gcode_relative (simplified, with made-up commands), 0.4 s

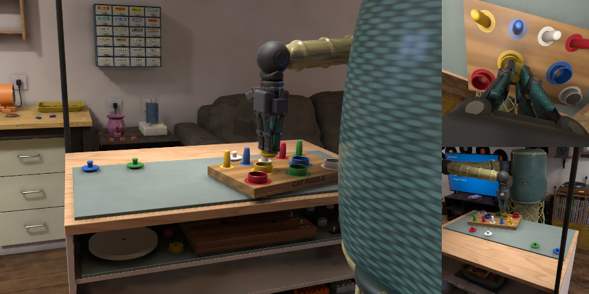R 562 -133 114, 0 0 -100, -18 -98 0, 14. Camera -240 675 380, 76 -61 -24, -62 -79 2

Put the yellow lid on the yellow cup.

G91 G1 X4.5 Y11.9 Z-5.7 A0.0 B0.0 C0.0 S0.0
